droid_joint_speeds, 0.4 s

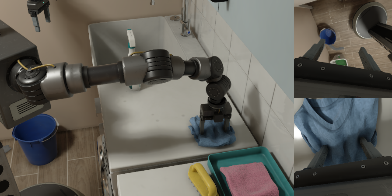R joints 101 40 -143 49 -57 36 -130, 600 -571 20, 0 1 -100, 82 -57 0, 83. L joints 149 39 -119 136 -65 38 127, 360 259 272, 0 0 -100, -84 -55 0, 88. Torso joints 704. Base. Camera -286 -1206 995, 52 60 -61, 74 -67 -3

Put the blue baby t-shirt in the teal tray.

[-0.04, -0.05, -0.07, -0.14, 0.04, 0.13, -0.10, 0.24, 0.00, 0.00, 0.00, 0.00, 0.00, 0.00, 0.00, 0.20, 0.000, 0.000, 0.000, 0.000]
